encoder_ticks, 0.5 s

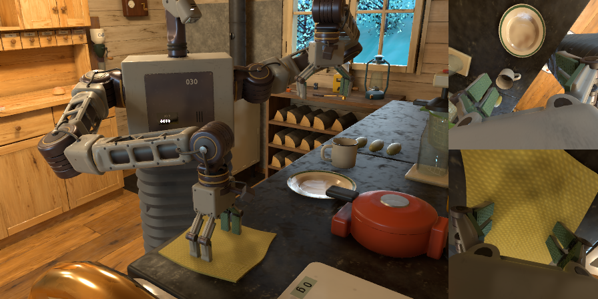R joints 75 9 -72 77 71 -101 13, 587 63 908, 1 1 -100, 77 -63 0, 105. L joints 53 113 -18 133 127 -106 34, 288 398 1153, 0 0 -100, 0 -100 0, 112. Torso joints 280. Camera 1309 7 1383, -94 10 -34, 12 99 -3
2898,2150,1231,2927,2858,902,2199,105,2654,3338,1843,3557,3489,843,2430,112,280

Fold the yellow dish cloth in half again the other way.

2898,2149,1230,2925,2858,901,2199,97,2653,3337,1844,3556,3489,843,2430,112,280
